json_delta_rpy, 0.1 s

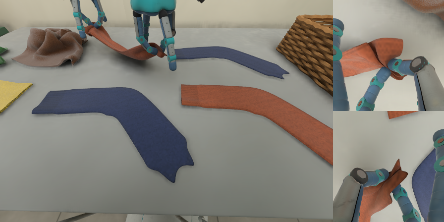R 438 77 89, 0 0 -100, -59 80 0, 1, tips 0 -9 122, 76 0 122, 0 5 119, -77 0 122. L 579 317 89, 0 2 -100, -5 100 2, 0, tips 0 8 120, 76 0 122, 0 -5 119, -76 0 122. Base. Head 9 52. Camera 152 11 223, 61 9 -78, 15 -99 0

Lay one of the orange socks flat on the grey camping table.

{"right": {"position": {"x": -4.4, "y": -11.0, "z": 8.9}}, "left": {"position": {"x": -4.8, "y": -9.9, "z": 8.4}}}
